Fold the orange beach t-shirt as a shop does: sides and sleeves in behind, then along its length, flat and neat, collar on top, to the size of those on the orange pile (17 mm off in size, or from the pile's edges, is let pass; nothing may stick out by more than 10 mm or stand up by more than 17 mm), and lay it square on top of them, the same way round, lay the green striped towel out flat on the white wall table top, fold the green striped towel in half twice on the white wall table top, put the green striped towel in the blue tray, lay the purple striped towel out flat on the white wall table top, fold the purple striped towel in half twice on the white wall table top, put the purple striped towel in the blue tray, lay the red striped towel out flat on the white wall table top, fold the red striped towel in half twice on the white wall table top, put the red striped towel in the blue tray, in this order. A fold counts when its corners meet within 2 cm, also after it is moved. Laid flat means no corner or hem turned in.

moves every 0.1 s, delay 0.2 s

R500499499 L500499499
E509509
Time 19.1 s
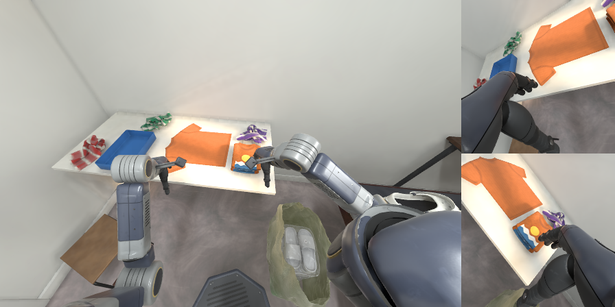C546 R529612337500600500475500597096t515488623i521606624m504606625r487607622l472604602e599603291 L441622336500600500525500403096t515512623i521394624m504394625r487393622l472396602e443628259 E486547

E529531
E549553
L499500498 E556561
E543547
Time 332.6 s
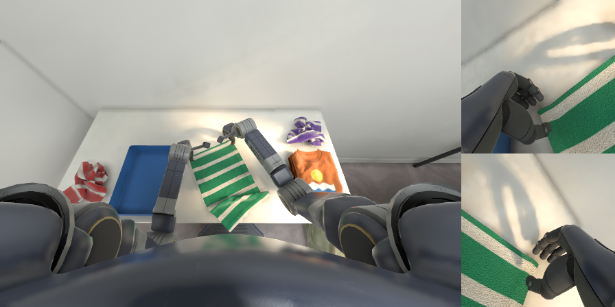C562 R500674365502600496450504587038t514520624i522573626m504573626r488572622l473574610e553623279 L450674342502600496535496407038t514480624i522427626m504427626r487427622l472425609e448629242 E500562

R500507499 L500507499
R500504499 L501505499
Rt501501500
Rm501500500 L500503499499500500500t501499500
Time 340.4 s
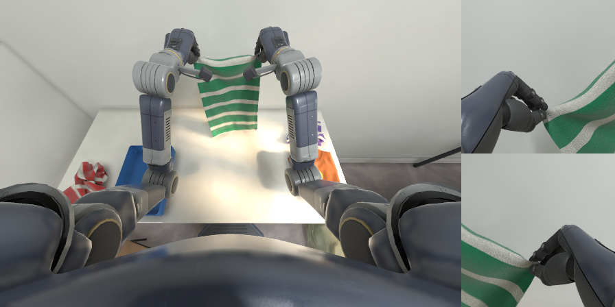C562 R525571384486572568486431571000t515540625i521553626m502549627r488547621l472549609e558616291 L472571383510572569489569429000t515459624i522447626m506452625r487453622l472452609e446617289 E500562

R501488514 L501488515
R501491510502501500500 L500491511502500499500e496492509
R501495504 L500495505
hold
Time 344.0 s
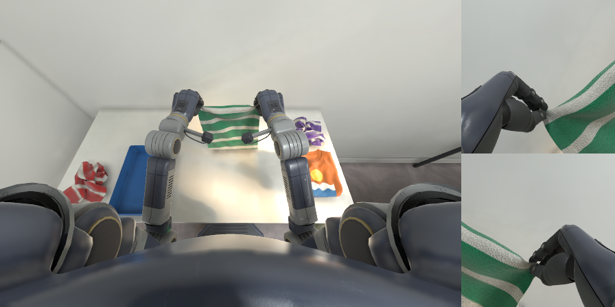C562 R526603355489575566487433574000t515540625i521553626m502549627r488547621l472549609e555629244 L473603356512575565487567427000t515459624i522447626m506452625r487453622l472452609e448629243 E500562

R500524476 L500524476497500501500
R500524477498500500500 L500524477
R500524477497500500500 L500524477498500500500
R500524477497500499500 L500524477497500500500
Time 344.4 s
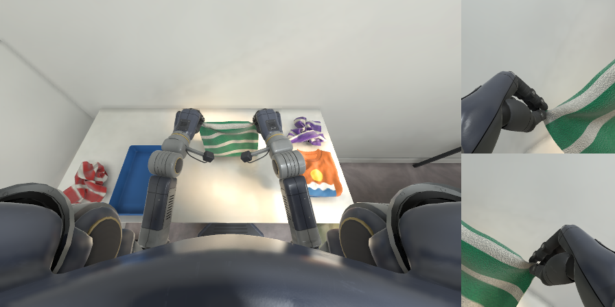C562 R526614345489577563487436576000t515540625i521553626m502549627r488547621l472549609e554626226 L473614346511577563486564424000t515459624i522448626m506452625r487453622l472452609e449626226 E500562

R500524477498500499500 L500524477497500500500
R500524477498500500500 L500524477498500501500
R500524477497500500500 L499525477498500501500
R500524477 L500525477497500500500
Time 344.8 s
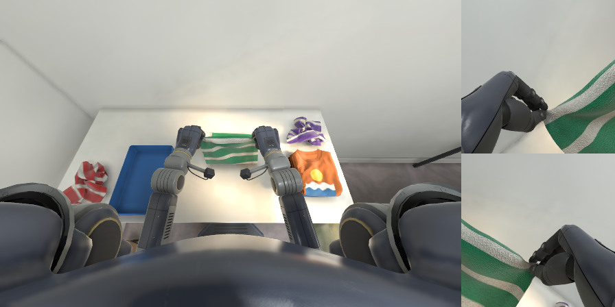C562 R526625336490579560486439578000t515540625i521553626m502549627r488547621l472549609e553620212 L473625336511579560486561422000t515459624i522448626m506452625r487453622l472452609e450620211 E500562

R500525477498500499500 L500524477497500500500
R500525477497500499500 L499524477498500501500
R500524477 L500524477498500501500
R500524477498500500500 L500524477498500500500
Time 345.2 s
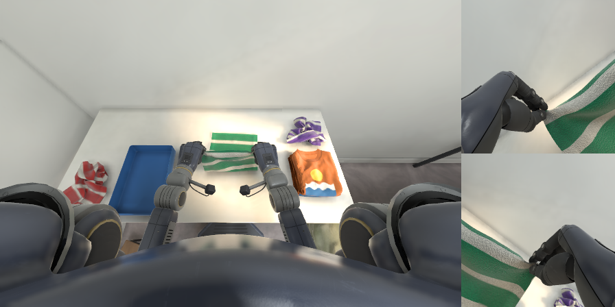C562 R526636326490581558486442580000t515540625i521553626m502549627r488547621l472549609e552612200 L472636326511581557486558420000t515459624i522448626m506452625r487453622l472452609e449612200 E500562

R500524478498500500500 L500524478498500500500
R499524478497500500500 L500525478497500500500
R499524477 L500524477
R500524477498501499500 L500524477498500501500
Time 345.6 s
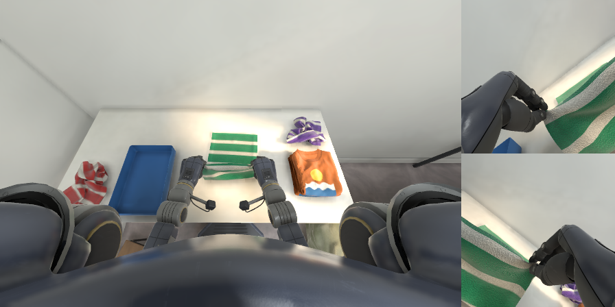C562 R526647316490583555486444582000t515540625i521553626m502549627r488547621l472549609e551604192 L472647316510583555485556418000t515459624i522448626m506452625r487453622l472452609e447605193 E500562

R500524477498500499500 L500524477498500501500
R500524478498500500500 L500524477498500500500
R500525478498500500500 L500524477498500500500
R500524478498500500500 L500524478498500501500
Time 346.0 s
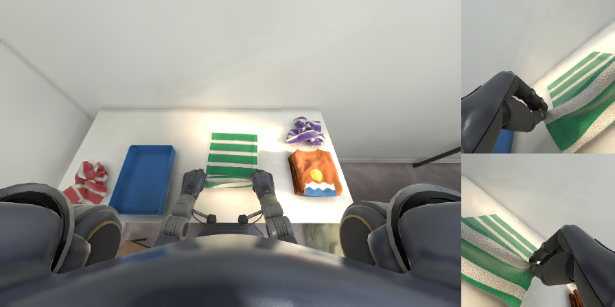C562 R526657305491585552486447583000t515540625i521553626m502549627r488547621l472549609e548598188 L472657306509585553485553417000t515459624i522448626m506452625r487453622l472452609e447599188 E500562

R500522479498500500500 L500522480498500501500
R500519481 L500519481
R500515485499500500500 L500515485499500500500
R500510490 L500511490
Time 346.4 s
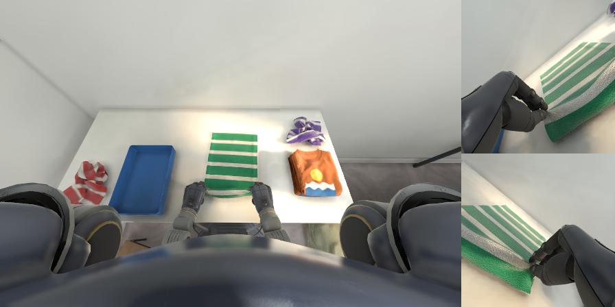C562 R526668296491586550486449585000t515540625i521553626m502549627r488547621l472549609e546594186 L472668296509586550485551415000t515458624i522448626m506452625r487453622l472452609e447596186 E500562

R500505495499500500500 L500506495499500500500
hold
hold
hold
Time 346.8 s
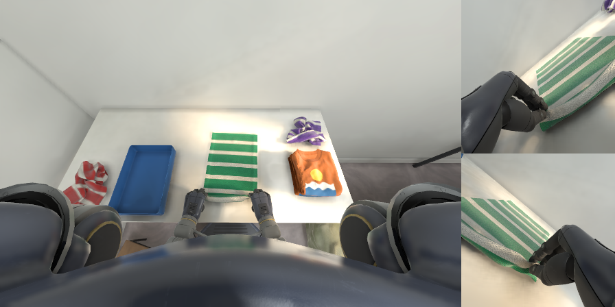C562 R526672291491586549486450585000t515540625i521553626m502549627r488547621l472549609e545593185 L472672291509586550485550415000t515458624i522448626m506452625r487453622l472452609e447595185 E500562

hold
R500500501
R500501502 L500500501
L500500502
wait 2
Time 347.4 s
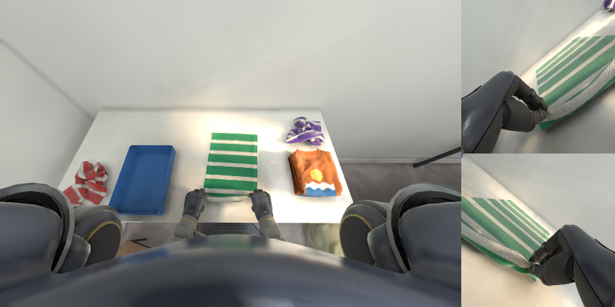C562 R526673291491587549485450585000t515540625i521553626m502549627r488547621l472549609e545594185 L472673291509587549485550415000t515458624i522448626m506452625r487453622l472452609e447595185 E500562

hold
R500498500502500500500 L500499500502500500500
R501497499503500500500 L500497499503501499500
R501495498505499501500 L500495498505501499500
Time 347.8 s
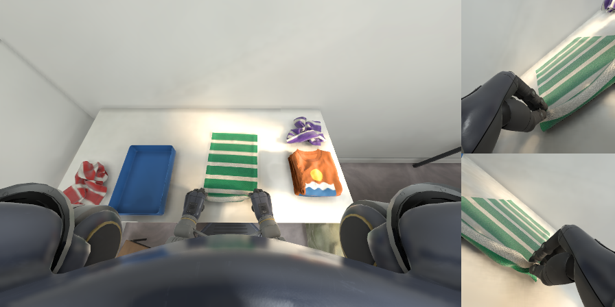C562 R525673291491586549485450585000t515540625i521553626m502549627r488547621l472549609e545594185 L472672292509586550485550415000t515458624i522448626m506452625r487453622l472452609e447595185 E500562

R500493498506499501500 L500493498506501499500
R501492498507499501500 L499492498507501499500
R501492498508499502500 L499491498508501498500
R501492498508499502500 L499492498508501498500
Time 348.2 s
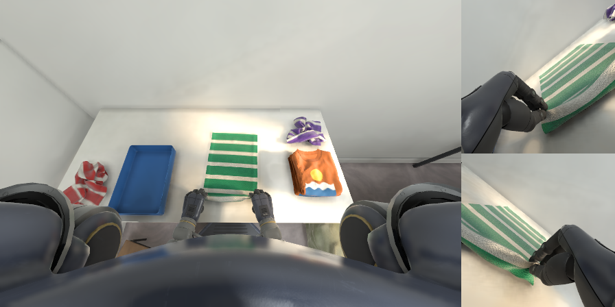C562 R526670291490582556485443581000t515540625i521553626m502549627r488547621l472549609e546593185 L472670291511582556484557420000t515458624i523448626m506452625r487453622l472452609e445594185 E500562

R501493498507499501500 L500493498507501499500
R501495498505499501500 L500495499505501499500
R500496499504499501500 L500496499504501499500
R500498500
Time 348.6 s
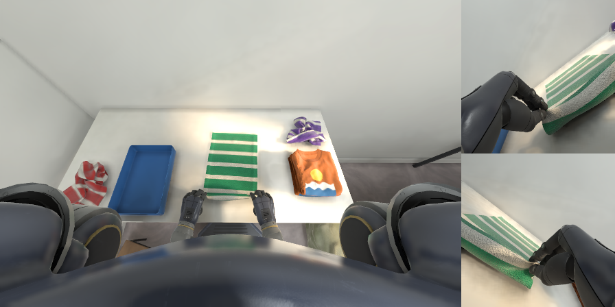C562 R526666290487575565485434574000t515540625i521553626m502549627r488547621l472549609e548593184 L472666290514575565484566427000t515458624i523448626m506452625r487453622l472452609e442594185 E500562

hold
hold
R500501499 L500501499t505466482l500499500
R500501498t504526487i498485493m503495495r499505501l498506501 L500501498t503478489i497514493m498503497r499494500l498494501
R500501496t501501497i500504499m502510498r498518503l498516501 L500502497t501501498i498496499m499488501r499484501l498484501
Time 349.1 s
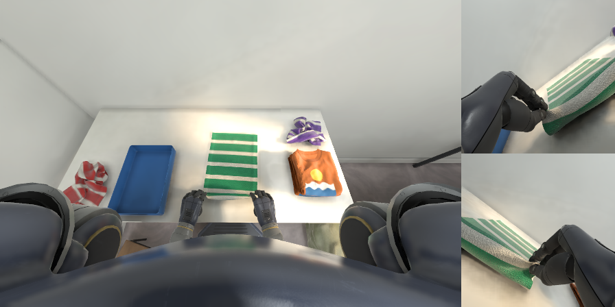C562 R526665290486573567485432572000t515540625i521553626m502549627r488547621l472549609e548593184 L472665290515573567484568429000t515458624i523448626m506452625r487453622l472452609e441594185 E500562

R500502496t501483500i500517499m500521500r498527502l500523500 L500502496t501519501i499483499m500480502r500477500l500478500
R500502496t501479501i501517500m501517500r500519500l501516500 L500501495t502524502i500483500m499477501r500482500l501484500
R500500496t500481501i500515499m501514499r502509498l501509499 L501500496t502522501i500485498m499480500r501490499l501491499
R500498496t500493500i500506499m501506499l501505499 L501499497t500508500i499492498m499486499l501495499
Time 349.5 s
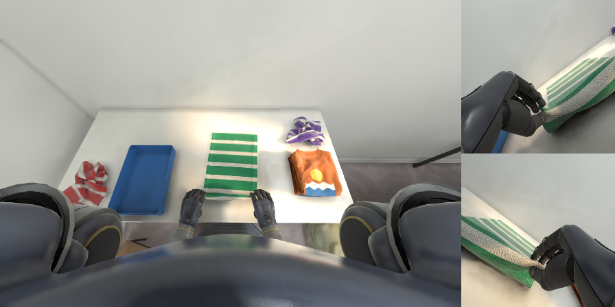C562 R526666288486573567485432572017t515532624i521564626m503564626r485569624l471568610e548592184 L472666288515573567484568429015t515467624i521434626m505439625r487434622l471432610e441593185 E500562

R500497498t500499500i500501500r501500499 L500497497t500501500m499491500
R500495499i500499500l501502500 L500494498t500498500r500499500l501498500
R500493499 L500493499t500498500i500501499m500499500
R500491499 L500491500i500503500m501504500
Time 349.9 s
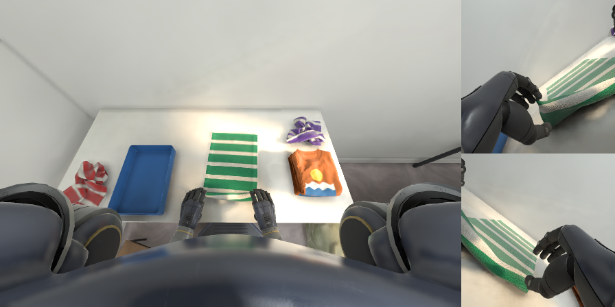C562 R526665286486573567485432572038t515520624i521573625m504573625r487573622l472575609e548591183 L472665287514573567484568429043t515480624i521423624m503422625r487428622l472426609e441592184 E500562

R500491500 L500491500i501504501m501506500
R500494501 L500494500
Li500502501m500503501
hold
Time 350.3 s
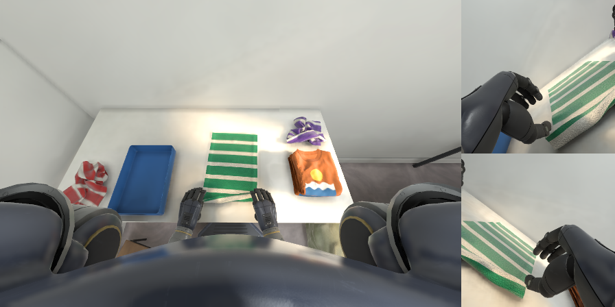C562 R526662286486573566485432572037t515521624i521572625m504573625r487573622l472575609e548588182 L472661287514573567484568429038t515479624i521426625m504426625r487427622l472425609e441589183 E500562

Li500501500
hold
Le509500499
Le519499498
R501500500 Le524498498
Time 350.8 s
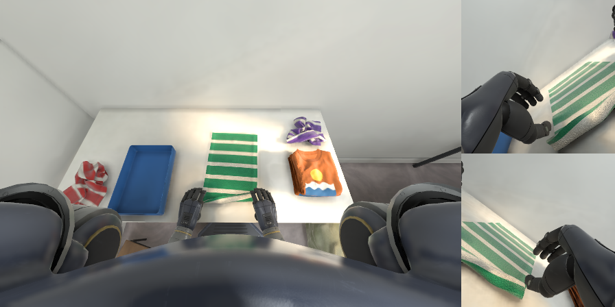C562 R526661286486573567485432572037t515521624i521572625m504573625r487573622l472575609e549588182 L472661287515573567484568429036t515479624i521428625m504428626r487427622l472425609e441589182 E500562

Le526498499
Le526498500
R498499501499500500500t500493500i500507500m500507500r500507500l500507500 L498500501499500500500e519498500
R496496502497498500500 L496498501498500500500
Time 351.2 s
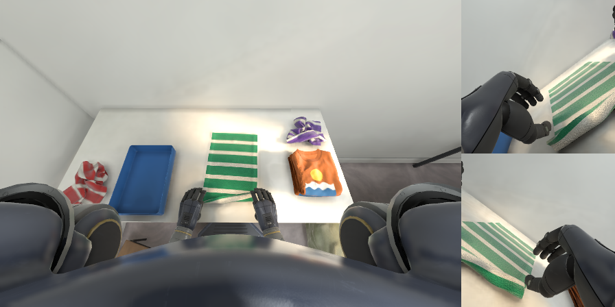C562 R526661286486573567485432572037t515521624i521572625m504573625r487573622l472575609e548588182 L472661287514573567484568429036t515479624i521428625m504428626r487427622l472425609e450588181 E500562

R493493502493496499500t500495500 L492495502496500501500
R489491503491495498500m500501500 L488493502494499501500
R486490504489494497500 L486492502493499501500
R485489505487493497500 L485491503493499502500
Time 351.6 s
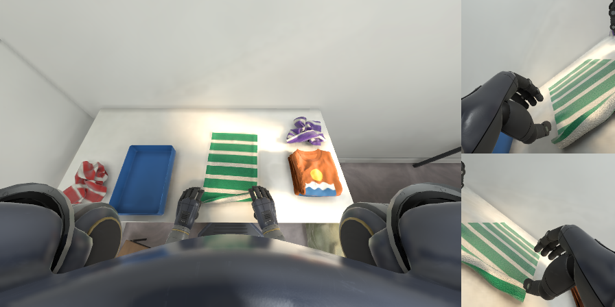C562 R524659286484578561482437576050t515515624i521579625m504580625r487579622l472582609e550586181 L469660287514576563484565426036t515479624i521428625m504428626r487427622l472425609e454586181 E500562

R484490504486492497500 L484490504492499502500
R483491504486491496500 L484490504492499502500
R484493504488492496500 L486491503493499502500e492492497
R487496503490493496500 L489492503494499501500e510495498
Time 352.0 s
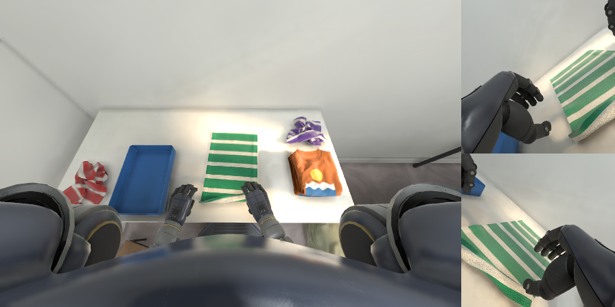C562 R517655287483589542470454584050t515514624i521579625m504579625r487579622l472582609e558586181 L462656288511583554483555418036t515479624i521428625m504428626r487427622l472425609e448582179 E500562

R488498503491494497500 L491492503495499501500e526497499
R487498503491494497500 L490493502495499501500e534499501
R484498503490493496500 L488493502494499501500e527501502
R481499503488492495500 L487492502493499501500e510501502
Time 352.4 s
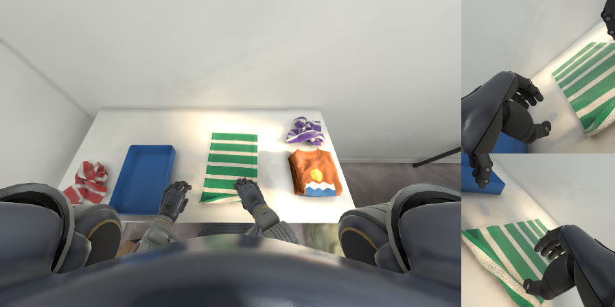C562 R511654288484595527459469586050t515514624i521579625m504579625r487580622l472582609e566594186 L457653288509588547484548414036t515479624i521428625m504428626r487427622l472425609e451580178 E500562

R479500503488491494500 L486490503492500501500e495501500
R478502503488490494500 L486489504493500501500e490501499
R478504503488490493500 L486489504494499501500e501505502
R478505503488490493500 L487490503493499501500e514510505
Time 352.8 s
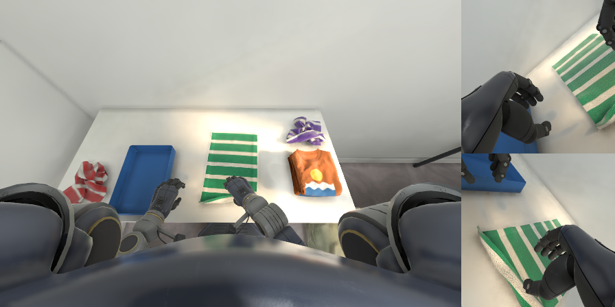C562 R502654288489599508447487584050t515514624i521579625m504579625r487580622l472582609e567608198 L451649289507592538483538409036t515479624i521428625m504428626r487427622l472425609e456580178 E500562

R478507502489490493500 L488490503493499501500
R477508502489490493500 L488489503493499501500
R476510502489490492500 L488489503494499501500
R477510502490490492500 L488489503494499501500
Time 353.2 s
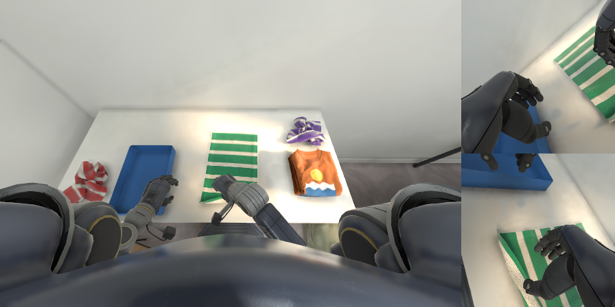C562 R492656289500600491434507575050t515514624i521579625m504579625r487580622l472582609e562622218 L445644290505596528484529406036t515479624i521428625m504428626r487427622l472425609e459584180 E500562

R478510502492490493500 L490490503494499501500
R481510502493491494500 L492492502495499501500
R486508501495494496500 L494493501497499500500
R491505500497497498500 L496495501498499500500
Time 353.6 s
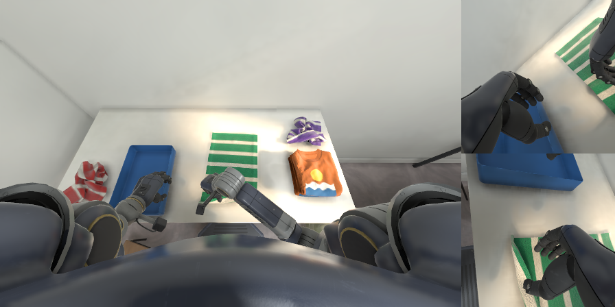C562 R483661289514596478426525562050t515514624i521579625m504579625r487580622l472582609e558629243 L441640291503598520485520403036t515479624i521428625m504428626r487427622l472425609e461591184 E500562

R496502499498498499500
hold
hold
hold
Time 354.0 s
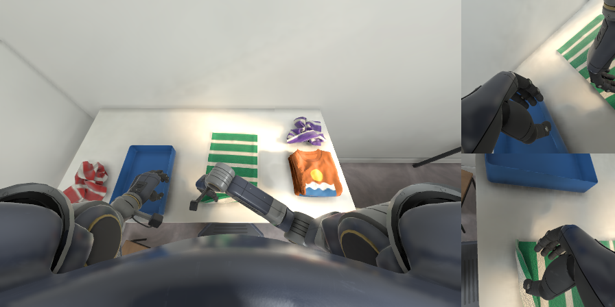C562 R480663289519595474424531556050t515514624i521579625m504579625r487580622l472582609e556629255 L439638291503599517486517402036t515479624i521428625m504428626r487427622l472425609e461595186 E500562

hold
hold
L501499499
hold
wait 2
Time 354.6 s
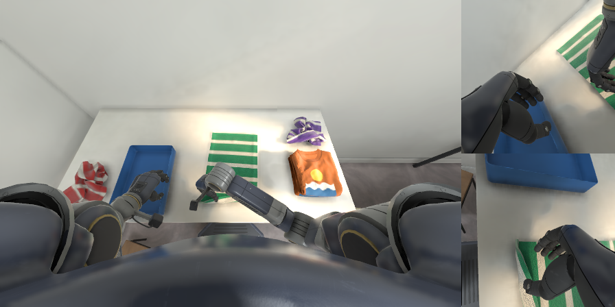C562 R480663289519595474424531557050t515514624i521579625m504579625r487580622l472582609e556629255 L439638291502598517486517402036t515479624i521428625m504428626r487427622l472425609e461595186 E500562

R500505498
R499511498
R499516499
R499518500
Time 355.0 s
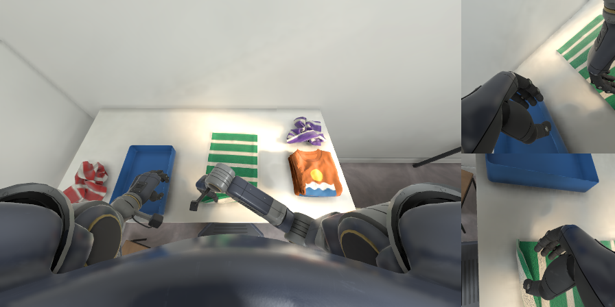C562 R480664289519595474424531557050t515514624i521579625m504579625r487580622l472582609e556629254 L439638291502598517486517402036t515479624i521428625m504428626r487427622l472425609e461595186 E500562

R500519499
R500517498
R500511497
R501505494
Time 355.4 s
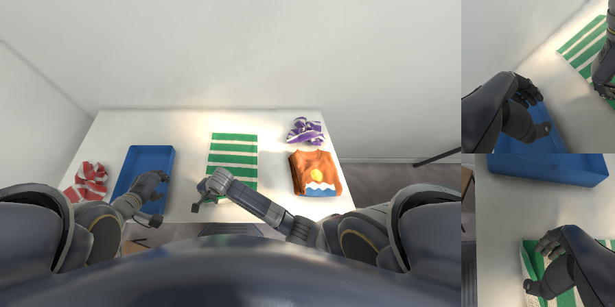C562 R479672288519595474424531556050t515514624i521579625m504579625r487580622l472582609e557629252 L439638291502598517486517402036t515479624i521428625m504428626r487427622l472425609e461595186 E500562

R502501485
R503500479
R506499480
R509499485
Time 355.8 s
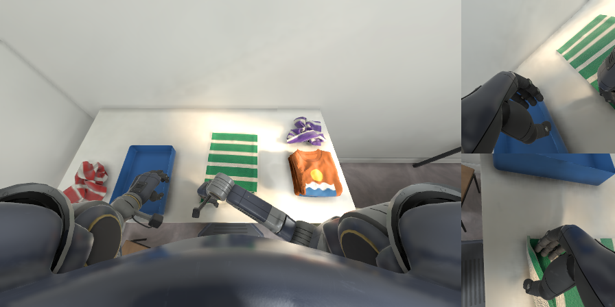C562 R480674284519595474424531557050t515514624i521579625m504579625r487580622l472582609e558630248 L439638291502598517486517402036t515479624i521428625m504428626r487427622l472425609e461595186 E500562

R514500490
R518500493
R521500495
R522500496
